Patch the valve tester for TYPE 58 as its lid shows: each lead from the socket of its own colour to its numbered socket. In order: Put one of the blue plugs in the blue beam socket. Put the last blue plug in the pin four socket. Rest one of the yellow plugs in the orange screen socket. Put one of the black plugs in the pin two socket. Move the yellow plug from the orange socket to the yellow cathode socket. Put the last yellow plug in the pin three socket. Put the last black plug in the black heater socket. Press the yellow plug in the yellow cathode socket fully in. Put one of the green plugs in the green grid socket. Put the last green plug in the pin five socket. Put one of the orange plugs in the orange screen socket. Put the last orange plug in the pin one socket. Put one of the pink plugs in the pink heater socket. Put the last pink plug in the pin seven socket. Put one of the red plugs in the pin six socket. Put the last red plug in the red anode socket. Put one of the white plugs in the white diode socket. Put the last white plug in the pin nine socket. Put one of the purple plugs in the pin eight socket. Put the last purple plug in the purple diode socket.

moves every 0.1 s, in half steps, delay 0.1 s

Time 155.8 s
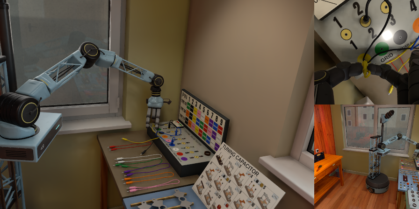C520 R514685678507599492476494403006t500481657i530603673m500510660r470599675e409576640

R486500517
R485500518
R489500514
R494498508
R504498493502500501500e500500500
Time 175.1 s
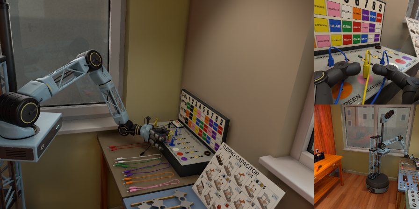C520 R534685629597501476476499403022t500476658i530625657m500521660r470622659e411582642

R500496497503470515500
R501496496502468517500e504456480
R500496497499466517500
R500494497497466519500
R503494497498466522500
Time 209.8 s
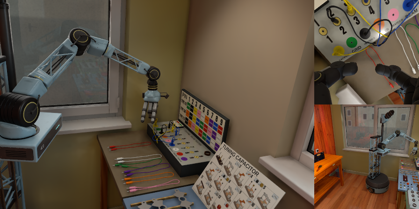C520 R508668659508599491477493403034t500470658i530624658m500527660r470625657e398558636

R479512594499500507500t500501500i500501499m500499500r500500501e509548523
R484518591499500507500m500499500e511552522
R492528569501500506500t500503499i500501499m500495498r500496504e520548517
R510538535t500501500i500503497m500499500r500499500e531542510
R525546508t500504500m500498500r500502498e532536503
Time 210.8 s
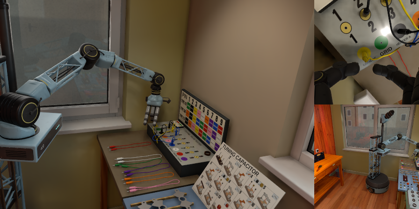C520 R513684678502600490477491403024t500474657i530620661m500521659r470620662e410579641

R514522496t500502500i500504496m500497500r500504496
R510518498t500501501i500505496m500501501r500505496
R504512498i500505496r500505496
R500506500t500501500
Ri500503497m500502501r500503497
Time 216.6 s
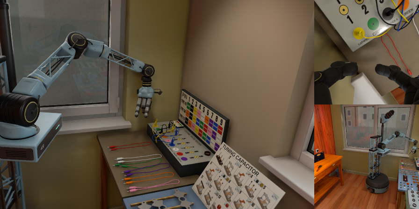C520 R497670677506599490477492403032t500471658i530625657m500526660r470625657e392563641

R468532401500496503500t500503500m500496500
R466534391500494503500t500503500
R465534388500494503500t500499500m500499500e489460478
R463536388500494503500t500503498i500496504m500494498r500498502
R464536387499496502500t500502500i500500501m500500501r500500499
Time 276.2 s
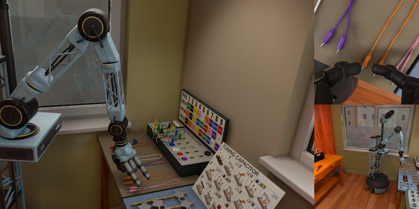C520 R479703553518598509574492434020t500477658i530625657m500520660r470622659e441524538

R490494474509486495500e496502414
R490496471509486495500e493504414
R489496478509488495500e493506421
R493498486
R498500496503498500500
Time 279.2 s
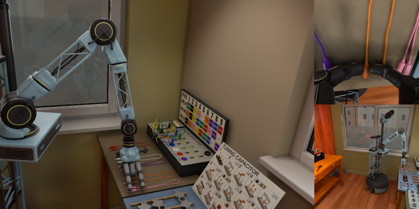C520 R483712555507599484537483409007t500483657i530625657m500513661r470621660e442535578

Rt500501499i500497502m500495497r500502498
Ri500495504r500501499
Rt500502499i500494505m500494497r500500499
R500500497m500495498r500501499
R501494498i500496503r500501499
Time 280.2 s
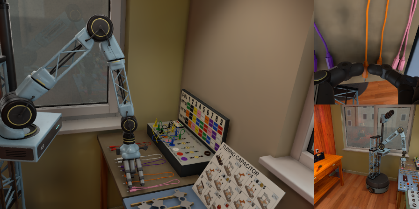C520 R483706554507599484537483409005t500483657i530617664m500512660r470616664e438531577

R500474500
R502486501
hold
hold
hold
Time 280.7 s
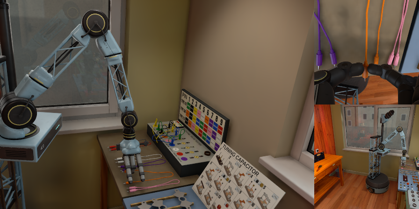C520 R483701554507598484537483409005t500483657i530616664m500512660r470616664e433527577

R506496502503504497500
R515492507509508492500
R528482516517514486500
R541474523524520481500
R554464532527528473500
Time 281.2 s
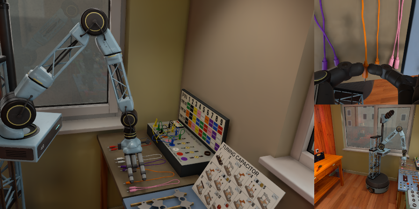C520 R487699557513599491529488405005t500483657i530616664m500512660r470616664e434525571

R563460537527532468500
R566456539521534463500
R568456541515536457500
R566458542507536454500e482496534
R566458539501536452500e487506554
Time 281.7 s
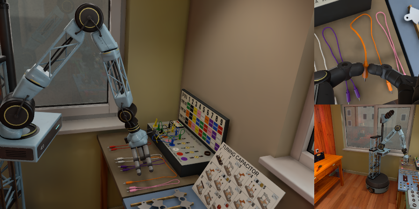C520 R504688567543590501498502400005t500483657i530616664m500512660r470616664e431519560

R566458539498532449500e492516566
R568456541495526446500e500526572
R569456542491520445500e507536579
R572456542488516446500e513548584
R574456543484510445500
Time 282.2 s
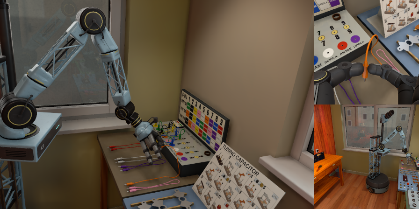C520 R525674578579559482474505403005t500483657i530616664m500512660r470616664e430526580

R574456543479506444500
R572462544478506442500
R569472542478504445500
R559490539481504453500
R548506530485502462500
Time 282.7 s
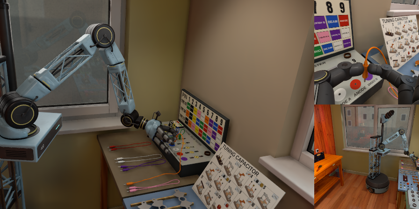C520 R543665588594515471471501404005t500483657i530616664m500512660r470616664e437547601

R532524521489502473500
R520538514493500481500
R511544506e518564531
R504546501
R499542502
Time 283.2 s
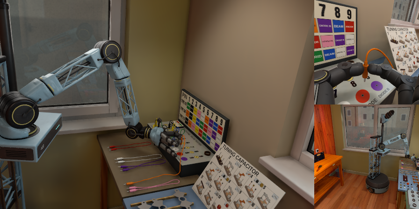C520 R549674591595500470470500405005t500483657i530616664m500512660r470616664e443565610

R497536500
R500524500
R501514498
hold
hold
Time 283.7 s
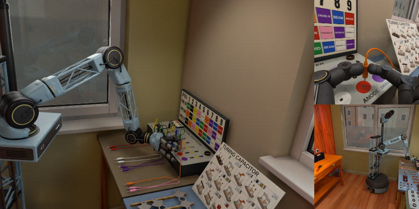C520 R548680591595500470470500405005t500483657i530616664m500512660r470616664e445571611

hold
R499506502497500500500
R499514504496500499500
R501518506
R502514501
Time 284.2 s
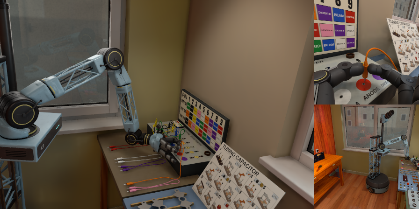C520 R548682592595499470470498405005t500483657i530616664m500512660r470616664e445572612

R504512498
R507512498
hold
R500504500
hold
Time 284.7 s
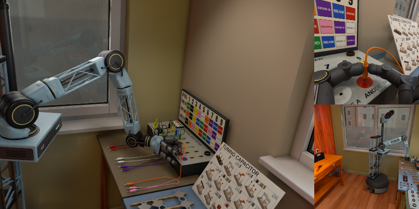C520 R549684592595499470470498405005t500483657i530616664m500511660r470616664e447576613

R498502499
hold
hold
hold
R497502500
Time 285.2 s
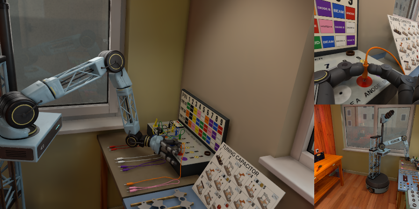C520 R549684591595499470470498405005t500483657i530616664m500511660r470616664e447576613

R496504502
R496506502
R499508502
R501508498t500504499i500499500m500495497
R504508498i500499501m500494497r500502498
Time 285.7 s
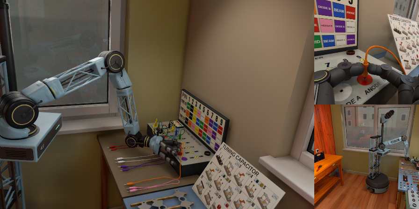C520 R549685592595499470470499405005t500483657i530616664m500511660r470616664e447576613

R505508497t500505498i500497502m500493496
R505506497i500497502m500492496r500502499
R501504498
R497502500t500506497i500497502m500490495r500502498
hold
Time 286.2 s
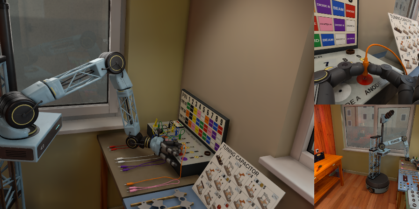C520 R549686591595499470470498405005t500483658i530612667m500511660r470616664e447577613

R497502500t500507496i500496502m500489494r500497502
Rt500508496i500496502m500488493r500494504
Rm500487493r500493505
Rt500509495i500497502m500486492r500494504
Rr500494503
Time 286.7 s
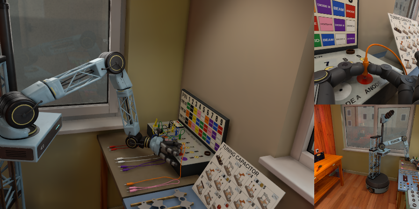C520 R549686592595499470470498405005t500483658i530607670m500511660r470610669e447577613

R497504500t500510495i500497502m500485491r500496502
R497506500t500511494i500497502m500484490r500495503
hold
R503506500t500511494i500496502m500482490r500496503
R504504498t500512493m500482489r500496502
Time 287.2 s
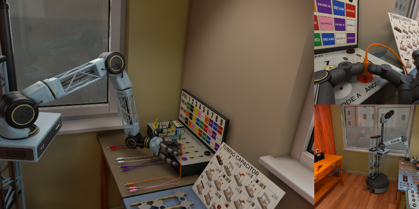C520 R549687592595499470470499405004t500483658i530603672m500511660r470603672e447578613

R504504495i500496502m500481488
R501504496
R498504496t500513492i500496502m500479487r500497501
Rt500514492m500479486r500496502
R501504498i500496502r500496502
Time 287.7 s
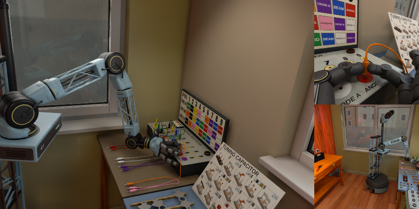C520 R549687592595499470470499405004t500483658i530598674m500511660r470599674e447578613

R501504498
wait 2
Rt500512493i500502499m500481488r500502499
R501502498499500502500t500505497i500514493m500492494r500513493
R501502498499496504500t500496500i500521487m500506498r500521487
R501500498501492506500t500493501i500524484m500510500r500526483
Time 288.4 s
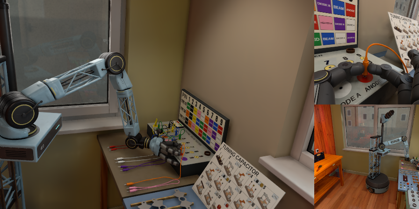C520 R549687592595499470470498405004t500483658i530599674m500511660r470599674e447578613

R503500497501484511500t500491501i500518487m500512500r500518487
R501496498503476518500t500493500m500508501r500510492e498458477
R500494497502470523500t500497499m500503500
R498496499502466525500
R501498498500466528500i500502498
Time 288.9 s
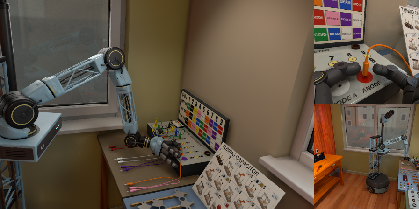C520 R549687592599513489490496401023t500476658i530623658m500522660r470624657e448566606

R501496496500466531500
R501494498497466534500
R501494498494466539500
R501496498490468544500t500501500e491422420
R501496498489474548500
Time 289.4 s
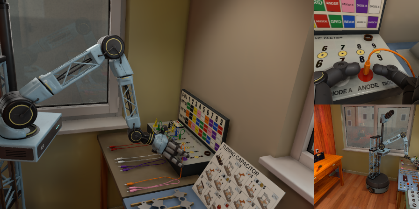C520 R550687592589542516520495402023t500475657i530623659m500522660r470624657e448548588

R503494500486482548500
R503494497484490547500
R501494498486498545500
R504494498486508545500
R504492498486514545500
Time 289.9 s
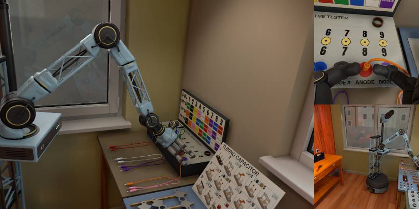C520 R549687592566573518532495406022t500476657i530623659m500522660r470625657e446537574

R502494501487520544500
R502496501487528544500
R503500503490536544500e523530514
R502500504494544545500
R503500500497548541500
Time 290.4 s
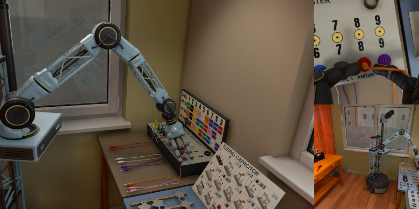C520 R549687592535594499514494401022t500476657i530623659m500522660r470625657e448539573

R500502503499548538500
R501502506499538530500
R502502501501526521500i500502498
R502502501501516511500t500503500m500496500
R500502500t500504500
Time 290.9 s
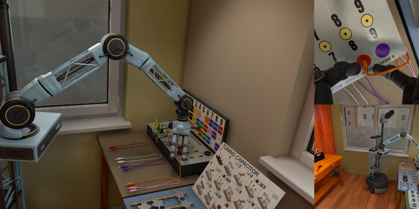C520 R549687591503599490479491403022t500476657i530623659m500522660r470625657e456550575

Rm500496500
Rt500504500m500495500
hold
Rt500503500m500496500
Rt500498500m500495500
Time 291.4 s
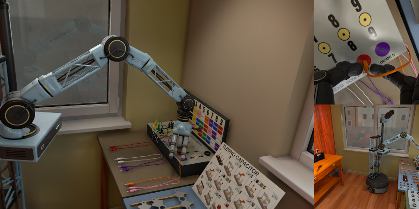C520 R549687591501600491476491403011t500481658i530622659m500516660r470625657e457551575

Rm500499500
Rt500502498i500502498m500495497r500498502
Rt500509496i500498501m500489493r500493506
Rt500513493i500494505m500483489
Ri500492506r500492506
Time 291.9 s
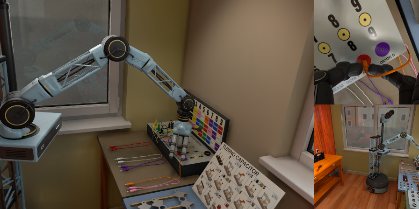C520 R549687591501600491477491403008t500481657i530620661m500512659r470623659e457551575

Rt500513494i500494505m500482490r500492506
Ri500496503r500492506
Ri500498501r500492505
Ri500498501r500492505
Rr500492505
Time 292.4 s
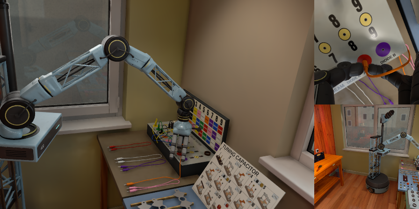C520 R549687592501600491477492403006t500482657i530609670m500512659r470609669e457551575

R498498499498500499500i500496502r500492505
R498496499498500496500i500495503r500492505
R497488497498500493500i500495503r500494503
R497478497499500492500t500513493i500495503
R496466499499500492500
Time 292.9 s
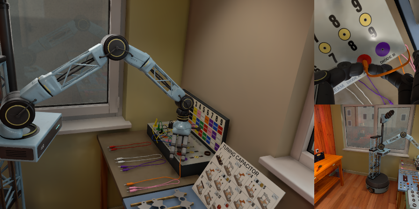C520 R549686591504599490476491403006t500482658i530604672m500512659r470599675e455550575

R496458499499500492500r500498501
R497448503498500493500
R496442502
R489444507
R479454513
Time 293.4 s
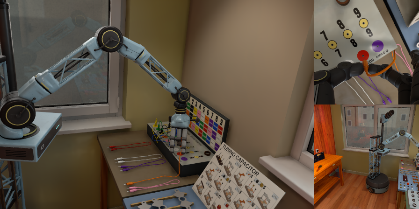C520 R548673591510599489476492403006t500483658i530601674m500512659r470596676e447539576

R462466523
R448478535
R439488548
R437494560
R441498571
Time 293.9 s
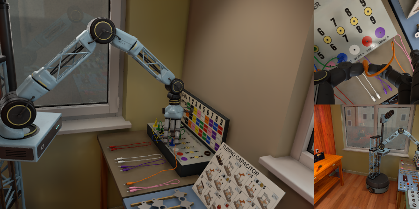C520 R537667599510599490476492403006t500483658i530601674m500512659r470596676e439533579

R451496581
R464494587
R477496593e491514536
R491500592
R504502589
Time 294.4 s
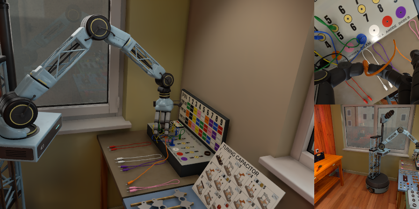C520 R526666623510599489476492403006t500483658i530601674m500512659r470596676e432534590

R510510579
R513518566
R513528544500500500500
R510536526
R505544512
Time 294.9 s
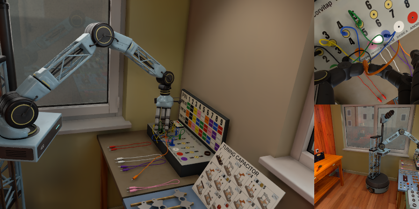C520 R528669639509599489476491403006t500483658i530601674m500512659r470596676e435542598

R500546503
R500542500
R498536499
R500526500t500513493i500499500m500480488r500499500
R498516499
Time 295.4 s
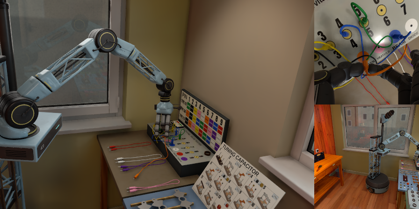C520 R529681641510599489476491403006t500483658i530601674m500512659r470596676e438549602

R498508499
R498504499i500497501
hold
hold
R500504497i500497501
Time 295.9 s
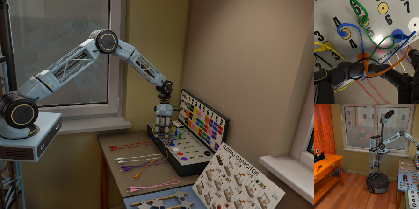C520 R528683641510599489476492403006t500483658i530597675m500512659r470595676e438549602

R498508496
R500510503
R502508510
R505506519
R506502524
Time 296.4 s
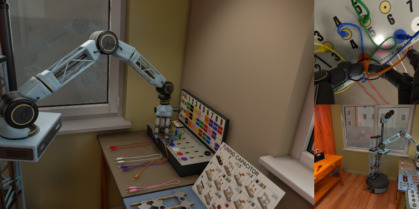C520 R529685642510599489476492403006t500483658i530594676m500512659r470595676e439551603

R507500526501498498500
R505500522
R504498511500500500500
R500498500
R497498485
